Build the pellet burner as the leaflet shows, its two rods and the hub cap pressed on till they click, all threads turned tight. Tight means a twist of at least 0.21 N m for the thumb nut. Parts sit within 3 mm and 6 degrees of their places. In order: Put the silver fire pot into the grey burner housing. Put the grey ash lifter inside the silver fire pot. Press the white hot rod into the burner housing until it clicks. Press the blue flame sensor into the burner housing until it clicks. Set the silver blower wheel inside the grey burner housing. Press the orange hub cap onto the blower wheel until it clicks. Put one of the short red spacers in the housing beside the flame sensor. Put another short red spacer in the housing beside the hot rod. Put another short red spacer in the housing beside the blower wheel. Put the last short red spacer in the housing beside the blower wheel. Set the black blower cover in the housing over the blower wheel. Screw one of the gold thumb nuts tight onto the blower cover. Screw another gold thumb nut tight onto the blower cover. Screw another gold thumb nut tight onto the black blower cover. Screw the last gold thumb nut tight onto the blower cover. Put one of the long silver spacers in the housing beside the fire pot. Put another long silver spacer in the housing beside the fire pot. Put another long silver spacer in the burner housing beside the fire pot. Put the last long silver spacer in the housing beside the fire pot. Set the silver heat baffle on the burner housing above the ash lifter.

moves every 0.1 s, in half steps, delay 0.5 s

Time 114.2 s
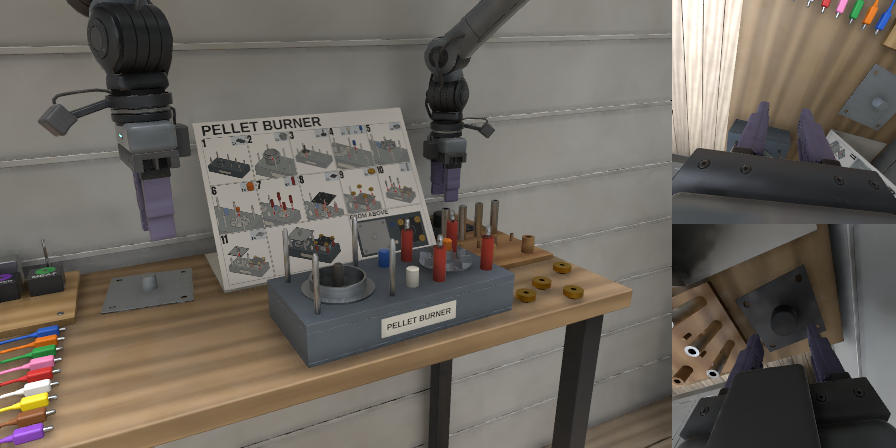C518 R556577524500600500474500597056e593460479 L446550395500600500449500586036e392443360

R500532500500500500500
R500516500
hold
R501500501
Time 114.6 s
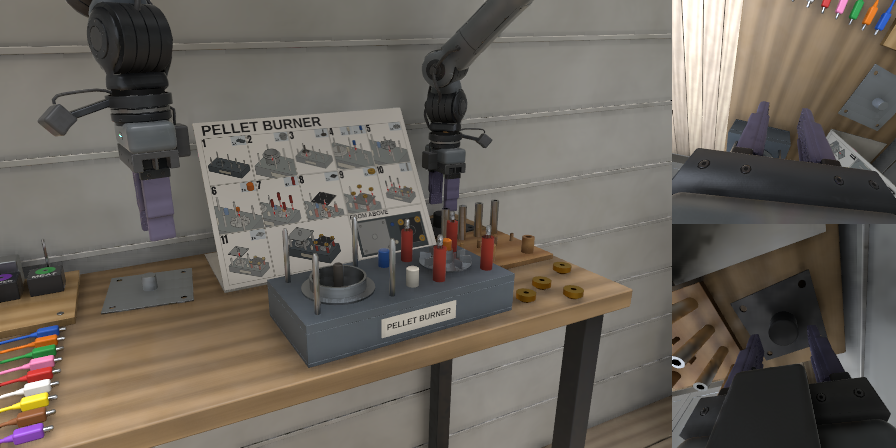C518 R556584524500600500469500595056e588465477 L446550395500600500449500586036e392443360

R501500501500500500474
hold
hold
R500502500
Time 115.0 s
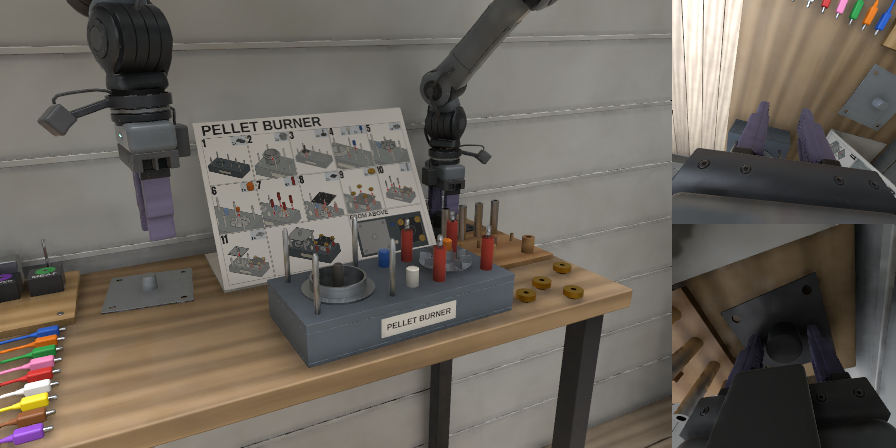C518 R556591524500600500469500595056e582471474 L446550395500600500449500586036e392443360

hold
hold
hold
hold
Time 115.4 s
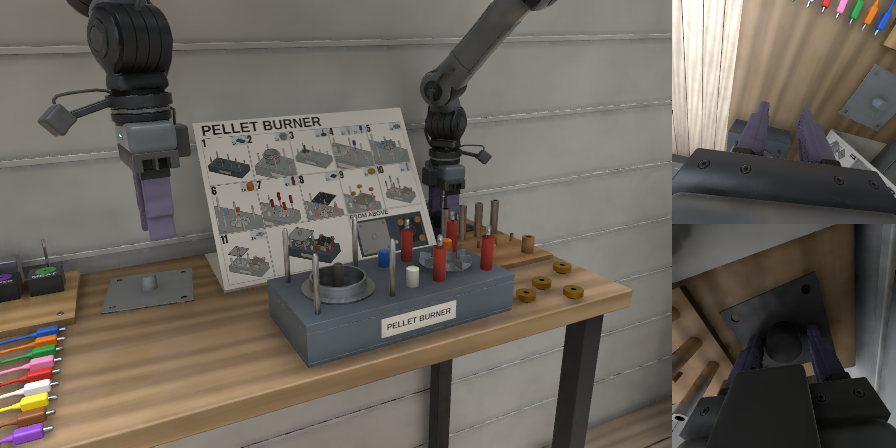C518 R556591524500600500469500595056e582471474 L446550395500600500449500586036e392443360

R499478499
R500452497
R506422497
R510406488e577424526
R521404469
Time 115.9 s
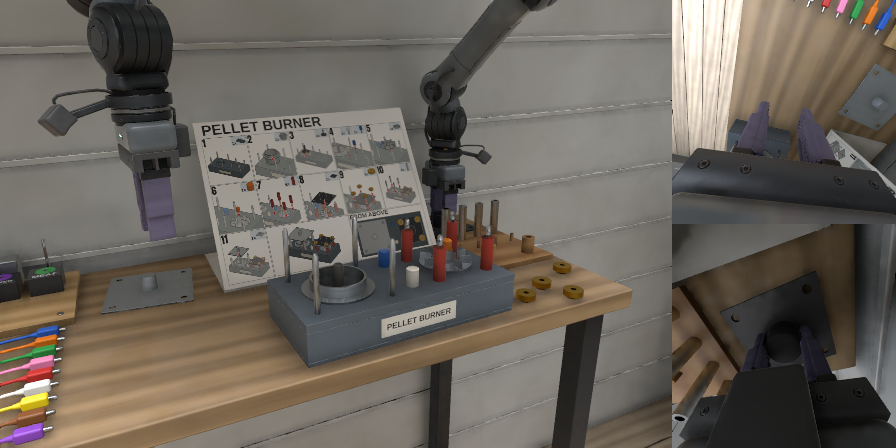C518 R556591524500600500469500595039e582472474 L446550395500600500449500586036e392443360

R531416451
R540438435499502499500
R543456421
R538466409499502501500
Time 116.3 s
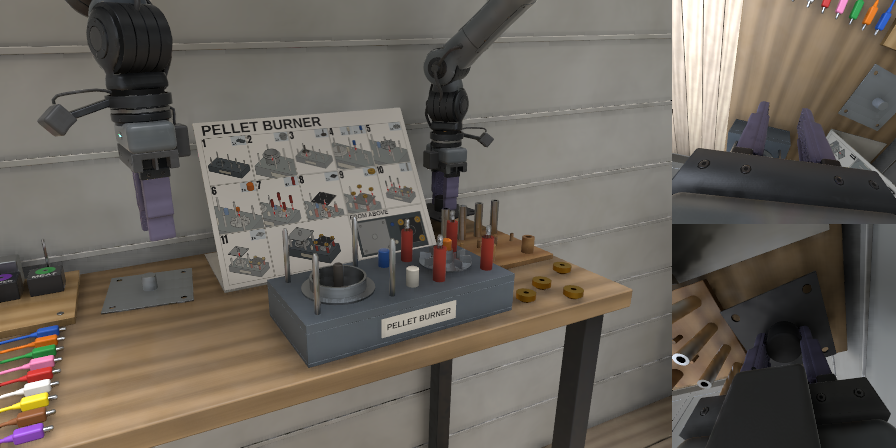C518 R557579523500600501469499595039e591464478 L446550395500600500449500586036e392443360

R525472405499502501500e564480478
R500474404e537482487
R476474404500502500500
R462478404
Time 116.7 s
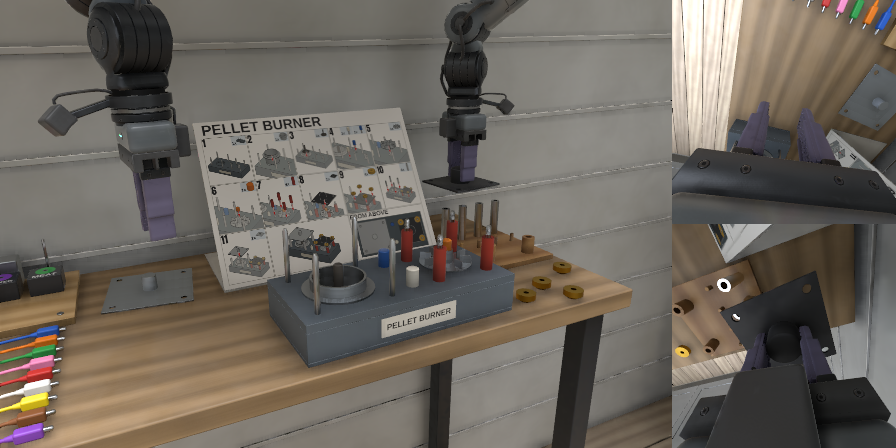C518 R563564513500600501469500595039e611450479 L446550396500600500449500586036e392443360

R456482407497502500500
R453484407497502500500
R453486407500502500500
R453492407500502500500e449514518
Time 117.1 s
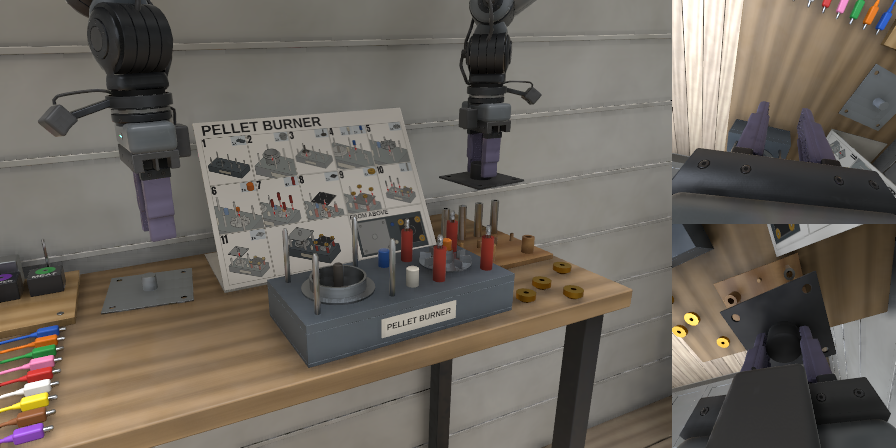C518 R567556490500600501471499596039e626445474 L446550395500600500449500586036e392444360

R453494407499502501500
R453494409500502500500
R455494408499504499500
R455500411
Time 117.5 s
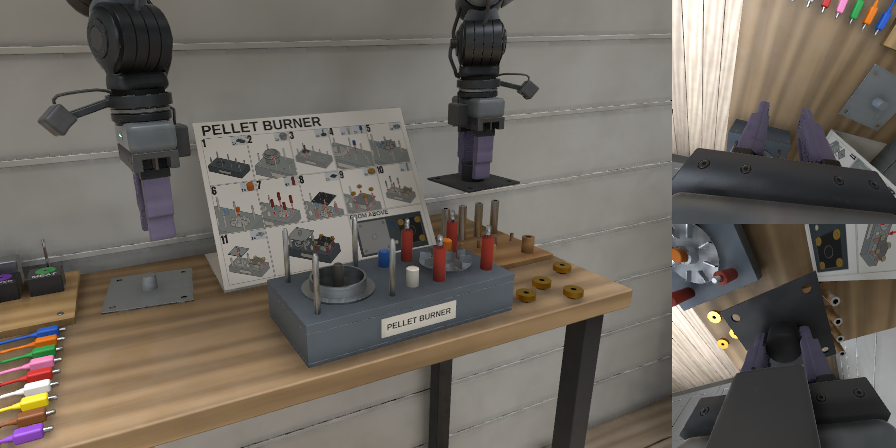C518 R557552470500600500473500596039e623447476 L446550395500600500449500586036e392444360

R460508422
R477522453e451528497
R493532484e485520495
R503524500e502512496
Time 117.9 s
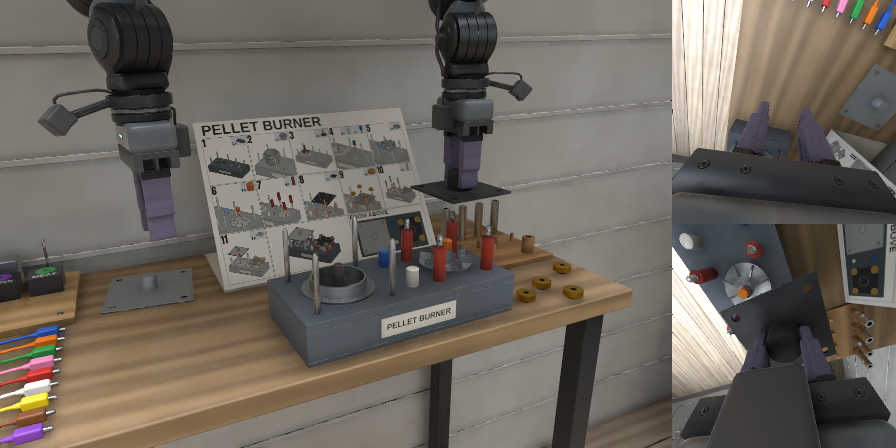C518 R548551451500600501474499597039e609452479 L446550396500600500449500586036e392444360

Re504504499
hold
hold
hold
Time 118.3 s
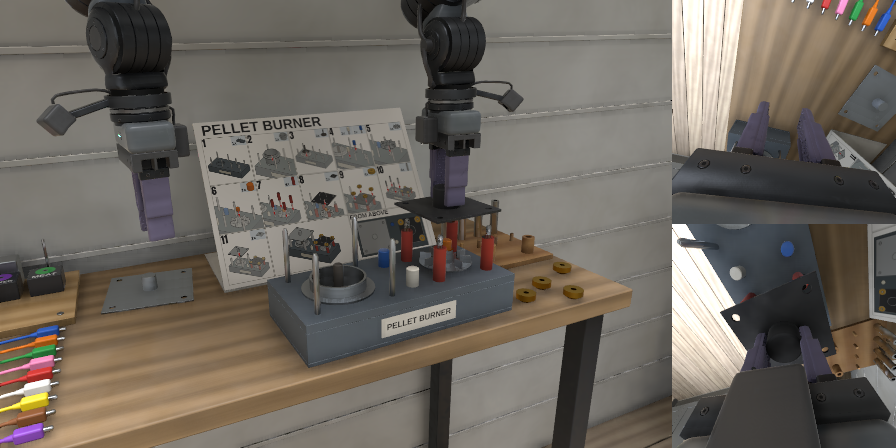C518 R540555435501600500475500597039e593459480 L446550395500600500449500586036e392444360

R500504500
R500508500501502501500
R500510500
R500510500
R499510501
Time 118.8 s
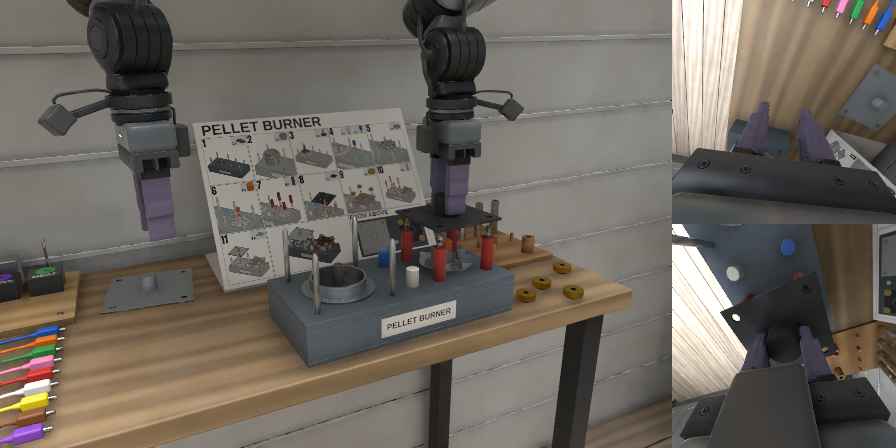C518 R541557435500600500475500597039e593461479 L446550395500600500449500586036e392444360

R500510500
R500510500
R500510500
R500510500
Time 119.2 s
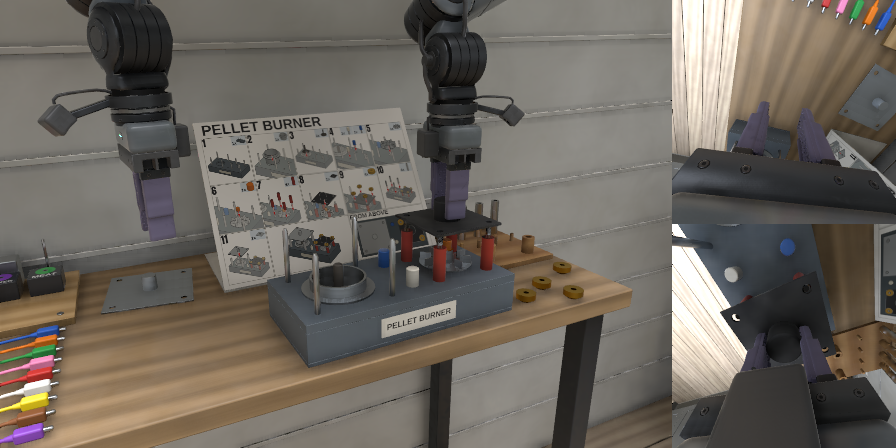C518 R541558435500600500476500597039e594462479 L446550395500600500449500586036e392444360

R500510500
R500508500
R500498500
hold
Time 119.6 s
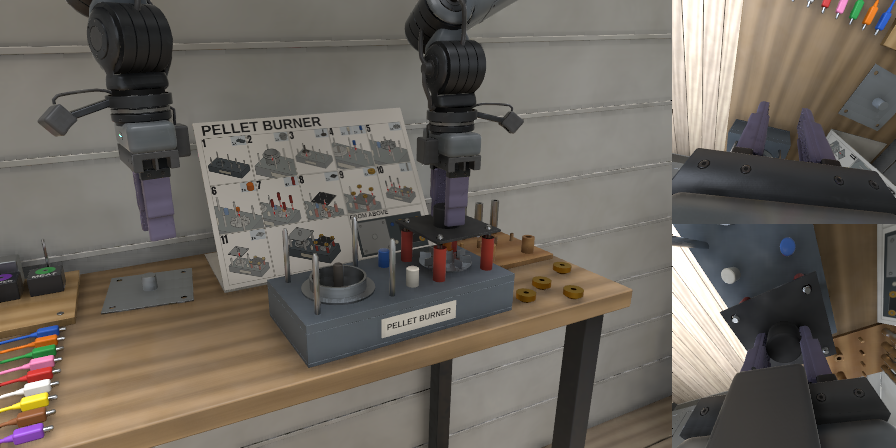C518 R541561435500600500476500597039e594463478 L446550395500600500449500586036e392444360

hold
hold
hold
hold
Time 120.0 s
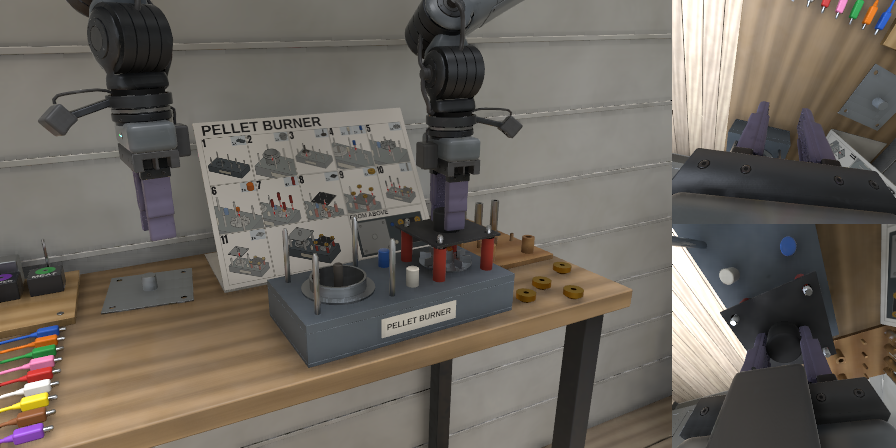C518 R541563435500600499476501597039e594464478 L446550396500600500449500586036e392444360

hold
R500496500
hold
R501502501
R501508501
R500508500
R500504500
R500498500
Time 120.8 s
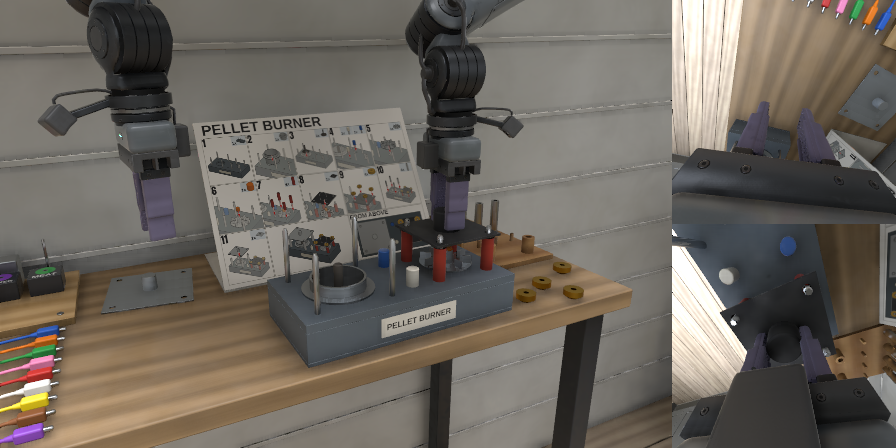C518 R541563435500600500476500597039e594464478 L446550395500600500449500586036e392444360

hold
hold
hold
hold
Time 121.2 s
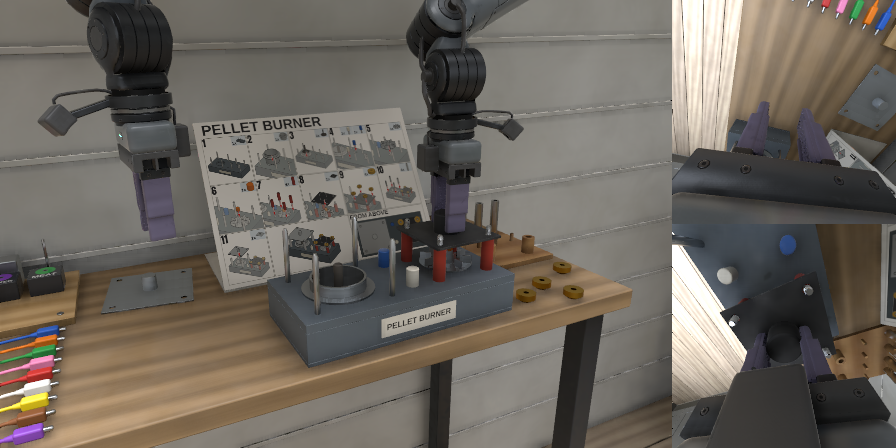C518 R541564435500600500476500597039e594465477 L446550395500600500449500586036e392444360

hold
R499500501500500500517
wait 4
R501482499
R503460500
R526454498500498500500
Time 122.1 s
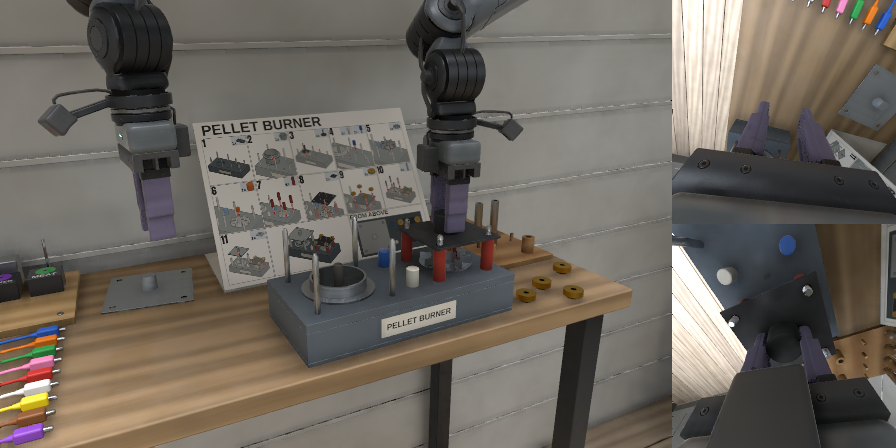C518 R541564436500600500476500597041e594465477 L446550395500600500449500586036e392444360

R557462493500496500488
R582488491499496499500
R592520490499496499500
R585552491500494500500e599508468
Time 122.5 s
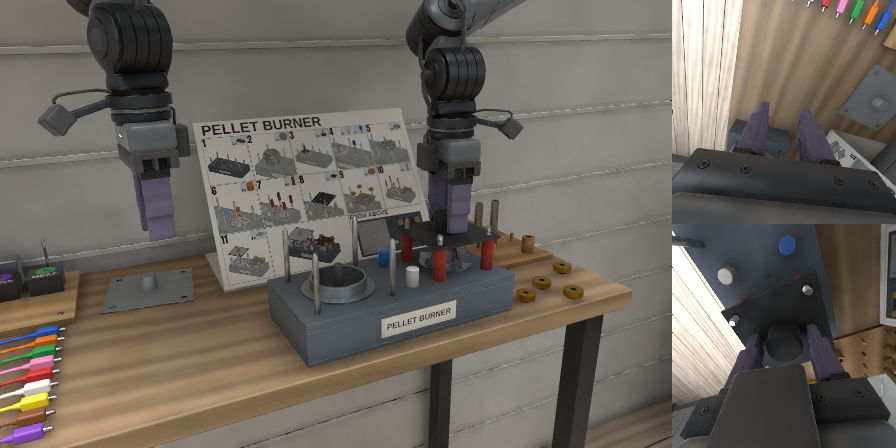C518 R541563435500600500476500597056e594464478 L446550395500600500449500586036e392444360

R572572492e585514464
R557582496500498500500
R545586496500498500500
R528574498
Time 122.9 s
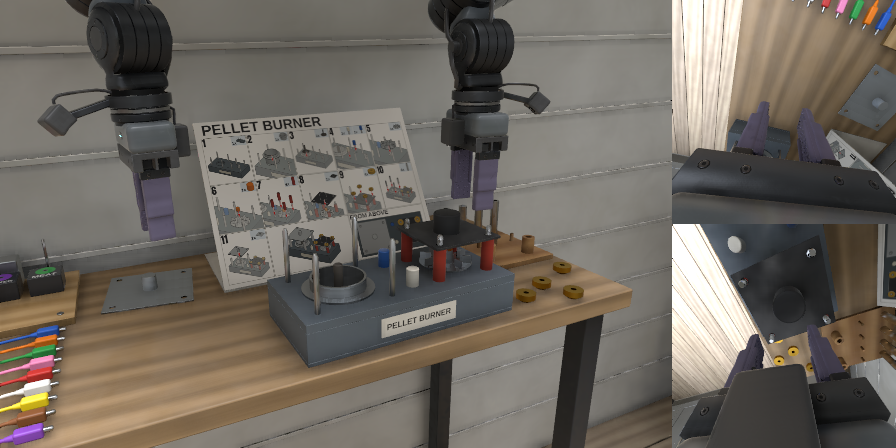C518 R552555434500600500474500597056e605459478 L446550396500600500449500586036e392444360

R513554499
R501528501
R500510500
hold
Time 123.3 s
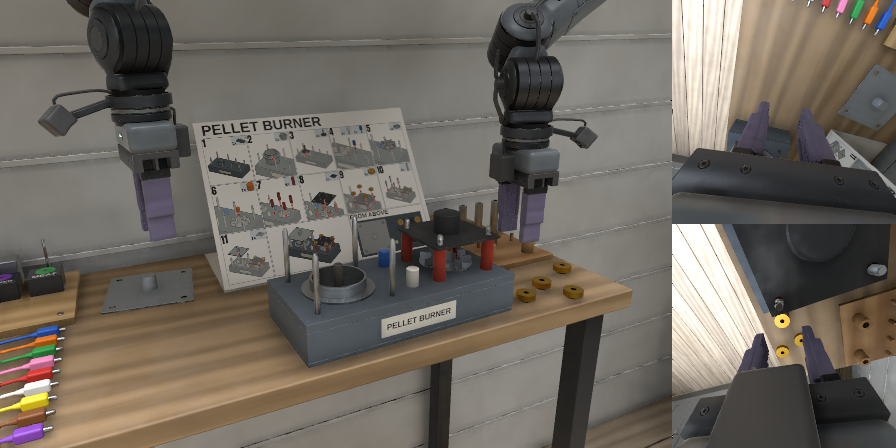C518 R568569433500600500471500596044e623463470 L446550395500600500449500586036e392444360

hold
R499514501500498500500
R499530501
R499538499
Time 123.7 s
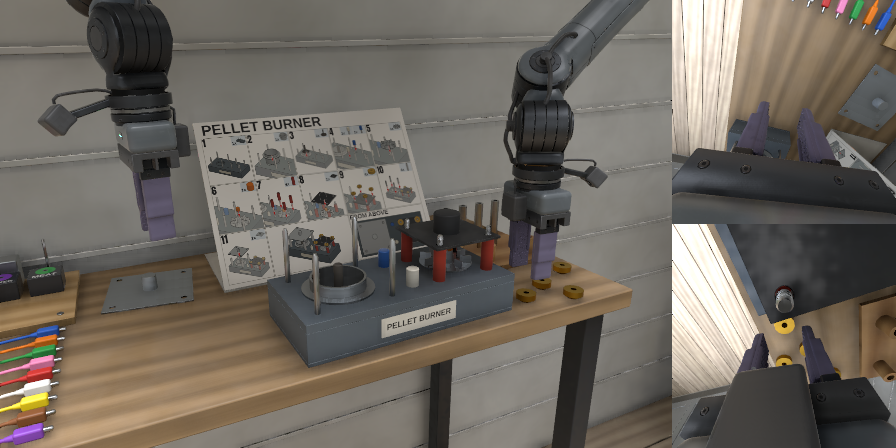C518 R572582432500600500471500596044e626468467 L446550395500600500449500586036e392444360

R500538500e500524486
R501532501
R501524499
R497512500
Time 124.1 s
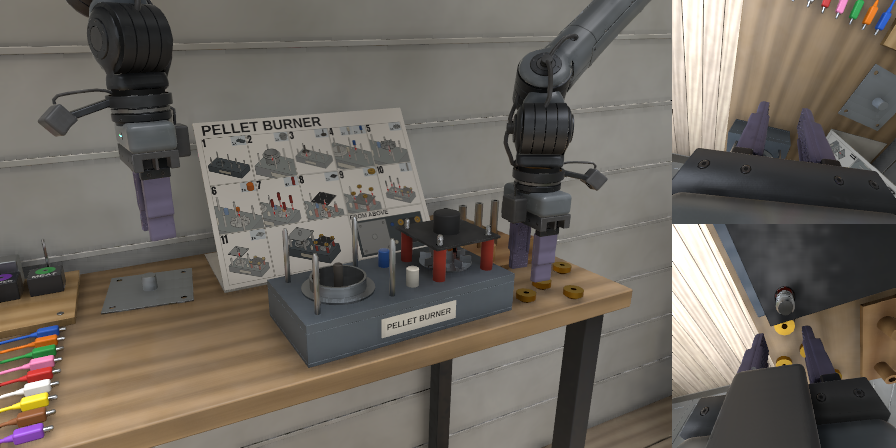C518 R572583433500600500470500595044e625468467 L446550396500600500449500586036e392444360

R499504501
hold
R501500499500500500476
hold
